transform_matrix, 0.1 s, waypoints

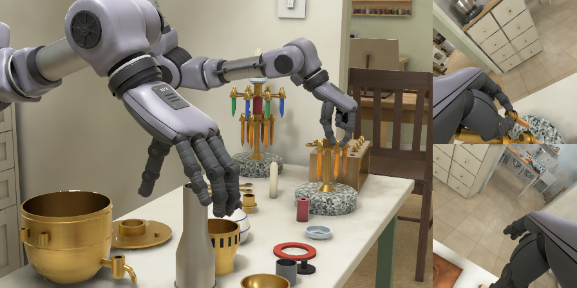R 600 -440 270, 0 0 -100, 100 0 0, 96, tips 15 -12 123, 26 105 124, 5 106 125, -16 106 122, -40 102 103. L 530 383 172, 0 0 -100, -98 -20 0, 0, tips 15 -35 123, 21 -56 125, 5 -45 63, -12 -43 56, -28 -40 50. Base. Camera 989 -1107 506, -45 86 -22, 88 47 1
right matrix: 0.000 1.000 0.000 0.600 1.000 0.000 0.000 -0.440 0.000 0.000 -1.000 0.270; gripper: 0.096; thumb: 0.015 -0.012 0.123; index: 0.026 0.105 0.124; middle: 0.005 0.106 0.125; ring: -0.016 0.106 0.122; little: -0.040 0.102 0.103
left matrix: 0.199 -0.980 0.000 0.530 -0.980 -0.199 0.000 0.383 0.000 0.000 -1.000 0.172; gripper: 0.000; thumb: 0.015 -0.035 0.123; index: 0.021 -0.056 0.125; middle: 0.005 -0.045 0.063; ring: -0.012 -0.043 0.056; little: -0.028 -0.040 0.050
base: 0.000 0.000 0.000

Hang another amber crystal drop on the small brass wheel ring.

left matrix: 0.197 -0.980 -0.001 0.530 -0.980 -0.197 0.004 0.383 -0.004 0.000 -1.000 0.173; gripper: 0.001; thumb: 0.015 -0.034 0.123; index: 0.021 -0.057 0.125; middle: 0.005 -0.045 0.062; little: -0.027 -0.040 0.051
